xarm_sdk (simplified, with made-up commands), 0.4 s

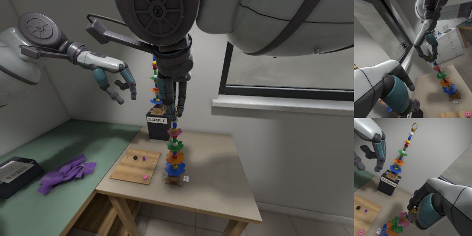R 563 76 1112, 4 1 -100, 99 -11 4, 4, tips 20 46 152, 34 70 154, 9 72 154. L 636 267 1122, 10 -26 -96, -33 90 -28, 13, tips 21 -34 153, 23 -82 155, 8 -54 93. Base. Head 10 30. Camera 263 15 1270, 85 15 -50, 17 -99 0
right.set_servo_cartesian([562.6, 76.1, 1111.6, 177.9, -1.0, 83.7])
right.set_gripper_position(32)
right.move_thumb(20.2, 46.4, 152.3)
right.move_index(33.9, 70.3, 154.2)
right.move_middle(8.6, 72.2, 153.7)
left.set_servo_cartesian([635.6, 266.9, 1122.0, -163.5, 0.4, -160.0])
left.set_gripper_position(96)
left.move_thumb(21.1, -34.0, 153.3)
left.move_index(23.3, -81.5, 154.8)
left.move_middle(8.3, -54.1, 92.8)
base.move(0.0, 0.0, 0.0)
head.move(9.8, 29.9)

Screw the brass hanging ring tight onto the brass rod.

right.set_servo_cartesian([563.3, 77.9, 1112.5, 177.4, -0.1, 54.8])
right.set_gripper_position(0)
right.move_thumb(20.0, 47.6, 151.9)
right.move_index(33.8, 69.9, 153.7)
right.move_middle(8.6, 72.0, 153.1)
left.set_servo_cartesian([635.6, 267.7, 1121.8, -163.4, 0.4, -159.9])
left.move_thumb(21.2, -33.5, 153.3)
left.move_index(23.2, -81.3, 154.8)
left.move_middle(8.3, -54.2, 93.0)
